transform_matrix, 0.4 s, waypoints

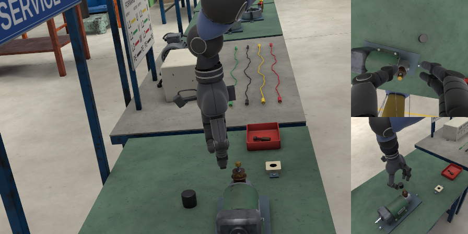R 847 24 166, -1 -4 -100, 19 -98 4, 54, tips 0 -39 177, 15 37 178, -15 37 178. Base. Camera 733 1033 667, 19 -91 -37, -98 -14 -14
matrix: 0.982 0.186 -0.008 0.847 0.186 -0.982 -0.038 0.024 -0.015 0.036 -0.999 0.166; gripper: 0.054; thumb: 0.000 -0.039 0.177; index: 0.015 0.037 0.178; middle: -0.015 0.037 0.178
base: 0.000 0.000 0.000

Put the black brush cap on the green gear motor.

matrix: 0.803 0.596 -0.004 0.928 0.596 -0.803 -0.014 -0.011 -0.011 0.009 -1.000 0.104; index: 0.015 0.038 0.178
